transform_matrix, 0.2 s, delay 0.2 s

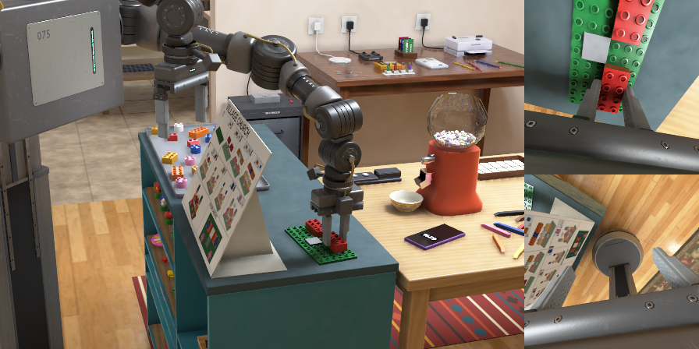R 456 -38 363, 0 0 -100, 0 -100 0, 110. L 638 288 34, 0 0 -100, 61 80 0, 30. Base. Camera 1295 -1184 803, -47 81 -36, 86 51 2
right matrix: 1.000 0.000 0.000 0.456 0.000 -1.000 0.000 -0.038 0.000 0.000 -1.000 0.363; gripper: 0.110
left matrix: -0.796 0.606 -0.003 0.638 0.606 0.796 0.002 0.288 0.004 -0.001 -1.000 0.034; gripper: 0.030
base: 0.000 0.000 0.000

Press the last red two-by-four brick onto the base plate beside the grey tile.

left matrix: -0.795 0.606 -0.002 0.641 0.606 0.796 0.003 0.286 0.003 0.001 -1.000 0.027; gripper: 0.000
